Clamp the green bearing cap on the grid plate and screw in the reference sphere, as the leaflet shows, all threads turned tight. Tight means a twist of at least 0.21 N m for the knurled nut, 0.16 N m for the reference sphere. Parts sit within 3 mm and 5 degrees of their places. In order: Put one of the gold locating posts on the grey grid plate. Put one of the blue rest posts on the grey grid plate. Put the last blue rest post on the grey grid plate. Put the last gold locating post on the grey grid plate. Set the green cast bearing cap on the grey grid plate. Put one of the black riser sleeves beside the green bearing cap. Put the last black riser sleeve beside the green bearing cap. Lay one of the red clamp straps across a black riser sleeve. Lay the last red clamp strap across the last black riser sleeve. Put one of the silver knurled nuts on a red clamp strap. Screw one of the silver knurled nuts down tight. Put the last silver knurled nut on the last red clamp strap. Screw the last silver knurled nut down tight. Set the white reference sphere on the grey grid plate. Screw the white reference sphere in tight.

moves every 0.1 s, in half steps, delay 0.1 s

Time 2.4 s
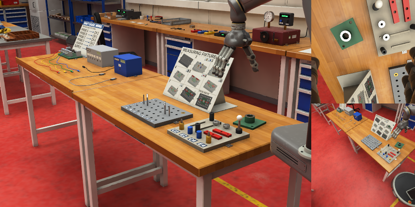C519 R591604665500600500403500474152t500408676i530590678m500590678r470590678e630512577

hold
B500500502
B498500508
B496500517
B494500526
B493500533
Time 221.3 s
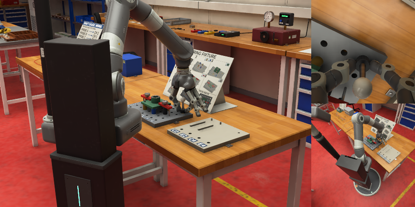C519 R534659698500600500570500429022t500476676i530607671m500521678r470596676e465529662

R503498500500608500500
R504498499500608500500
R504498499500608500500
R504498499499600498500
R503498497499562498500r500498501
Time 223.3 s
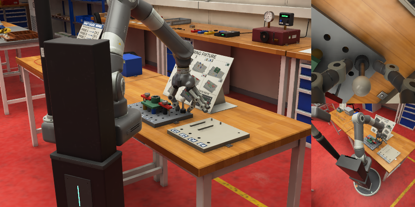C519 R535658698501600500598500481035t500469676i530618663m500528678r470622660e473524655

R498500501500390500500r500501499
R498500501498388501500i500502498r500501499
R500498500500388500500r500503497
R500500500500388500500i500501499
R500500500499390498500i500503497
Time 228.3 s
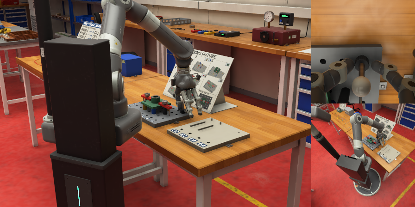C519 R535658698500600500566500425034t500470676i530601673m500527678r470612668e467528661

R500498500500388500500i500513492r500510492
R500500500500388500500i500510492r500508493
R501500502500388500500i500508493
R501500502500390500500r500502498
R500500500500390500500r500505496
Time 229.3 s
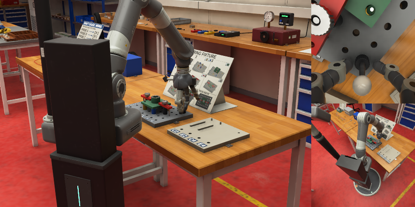C519 R535658698500600500535500594036t500469676i530625656m500528678r470625657e483522647

R500506500500396500500
R500504500500438500500
R500502500500480500500
hold
hold
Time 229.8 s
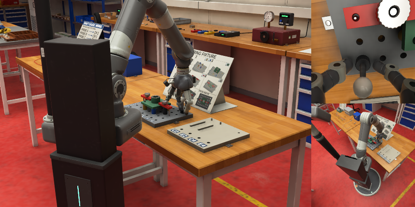C519 R534659698500600500464500593036t500469676i530625657m500528678r470625657e488522643

R500500500500506500500t500506500m500495500
R500500500500510500500t500509500m500492500
R500500500500520500500t500507498i500498501m500490497r500497502
R500500500500536500500t500504499i500499500m500496499r500500501
R500500500500560500500t500507498m500490497r500499501
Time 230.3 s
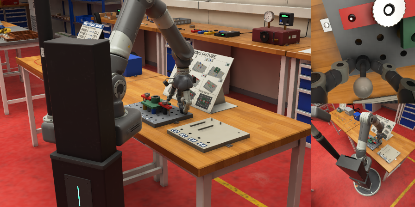C519 R535659698500600500476500597024t500475676i530622659m500522678r470623658e487522644

R500500500500582500500t500516494i500499500m500477491r500496504
R500498500500592500500t500524490i500497502m500466484r500493506
R500498500500594500500t500524490i500495504m500465483r500492506
R500498500500594500500t500524490i500496503r500492506
R501498502502594499500i500497502r500492506
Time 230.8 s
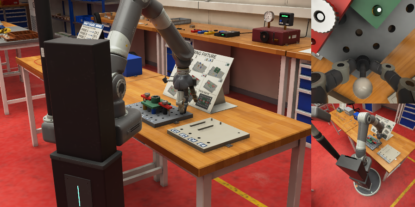C519 R535659698500600500554500584021t500476676i530612668m500520678r470616664e481523649

R503498500502594499500r500492505e470506523
R503498500500594500500i500499500r500492505
R503498500500594500500r500492505
R503498500500590500500r500492505
R503498500500576500500r500492504
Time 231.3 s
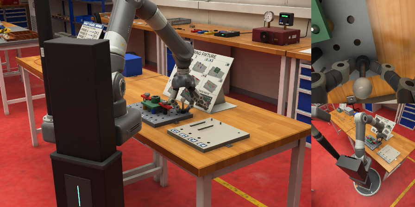C519 R535659698500600500600500509021t500476676i530603673m500520678r470604672e473525656

R503498500502558499500
R503498500502530499500
R503498500500508500500r500497501
hold
hold
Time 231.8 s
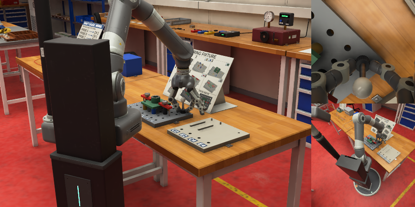C519 R534659698500600500596500473021t500476676i530602674m500520678r470596676e471526657

R503498500500528500500
R503498500500556500500
R503498500500566500500
R503498500500562500500
R503498500500540500500
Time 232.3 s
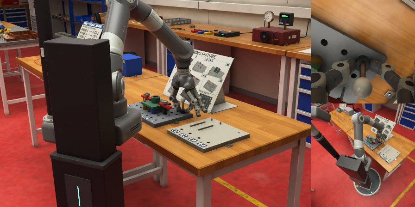C519 R534659698500600500582500442021t500476676i530602674m500520678r470595676e468527660

hold
hold
R504498499500544500500
R503498500500582500500
R503498500500560497500
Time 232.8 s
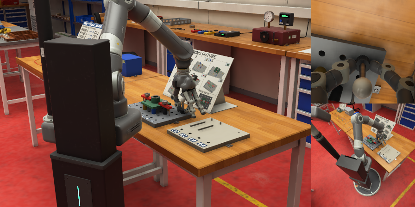C519 R534659698500600500560500420021t500476676i530602674m500520678r470595676e465529662

R504498499500522497500
hold
hold
R504496499t500512496i500503498m500482493
R504494499t500499500i500501500m500499500
R504486499t500498500m500501500
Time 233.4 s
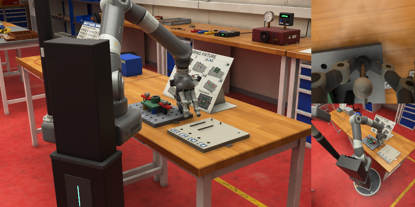C519 R534659698501600500537500407023t500475676i530601675m500521678r470595676e462531665

R503476497t500498500i500501499m500502500
R500464497t500497499m500503499
R499454498t500492500i500508495m500509500r500510495
R500430500t500484500i500515490m500517500r500519489
R497404500t500481500i500517488m500520500r500520488e479468460
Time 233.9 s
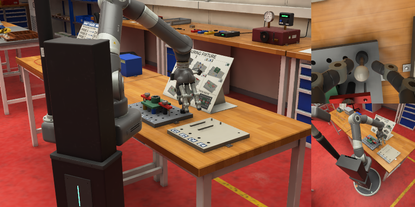C519 R535649698501600500536500407035t500469676i530606671m500528678r470600673e460527661

R492390491i500513489r500518488
R483392480498500501500m500508500
R468408459i500505496r500507494
R453430440
R447456432i500505496r500502498
